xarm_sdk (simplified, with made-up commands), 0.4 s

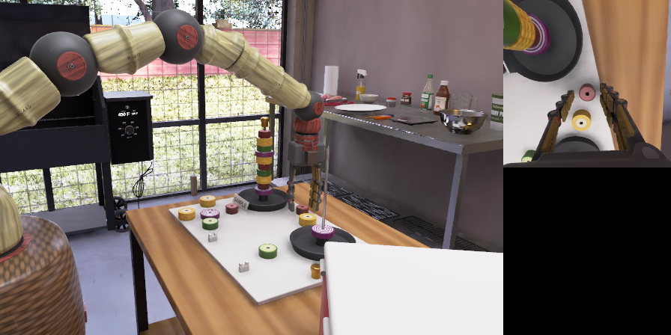R 819 62 45, -1 0 -100, 97 -22 -1, 56. Camera 117 -834 487, 49 82 -29, 86 -51 1
arm.set_servo_cartesian([818.5, 62.1, 45.0, -179.3, 0.0, 77.0])
arm.set_gripper_position(359)

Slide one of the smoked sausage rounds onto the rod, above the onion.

arm.set_servo_cartesian([818.9, 62.2, 33.9, -179.5, -0.1, 77.0])
arm.set_gripper_position(185)
